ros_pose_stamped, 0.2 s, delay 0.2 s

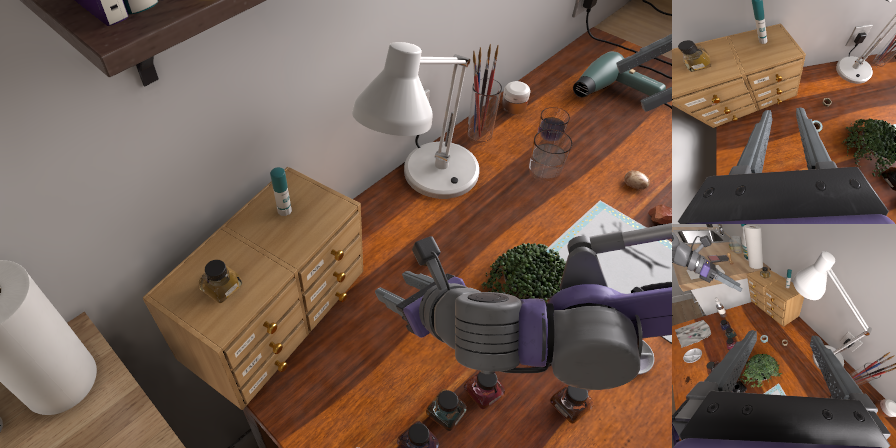R 392 -62 423, 54 70 -47, 79 -61 1, 80. L 460 373 270, 74 -20 -64, -19 -98 9, 36. Camera 130 732 979, 51 -40 -76, -67 -74 -6
right_pose: {position: {x: 0.3917, y: -0.0618, z: 0.4232}, orientation: {x: -0.767, y: -0.383, z: -0.464, w: 0.223}}
right_gripper: {position: 0.0800}
left_pose: {position: {x: 0.4595, y: 0.3725, z: 0.2698}, orientation: {x: 0.903, y: -0.068, z: 0.415, w: 0.082}}
left_gripper: {position: 0.0360}

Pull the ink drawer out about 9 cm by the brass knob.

right_pose: {position: {x: 0.3917, y: -0.0618, z: 0.4232}, orientation: {x: -0.767, y: -0.383, z: -0.465, w: 0.224}}
left_pose: {position: {x: 0.5375, y: 0.3384, z: 0.2207}, orientation: {x: 0.918, y: 0.055, z: 0.392, w: 0.016}}
